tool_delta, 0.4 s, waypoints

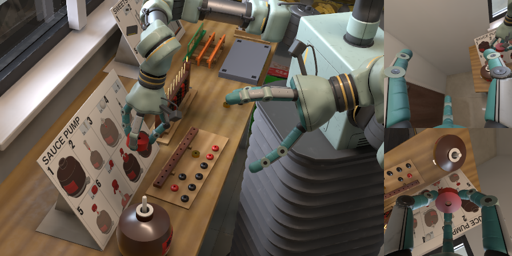R -77 786 917, -18 98 -13, -94 -21 -27, 46, tips 0 -30 146, 27 16 146, -27 16 146. L 119 523 671, -93 37 -3, 0 7 100, 142, tips 0 82 147, 71 -41 147, -71 -41 147. Base. Camera 1079, 4 63 77, 100 -6 0

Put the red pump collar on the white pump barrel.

R559500524514496492485t500514495i479490492m520491492 L500500500500500500500 B500500500
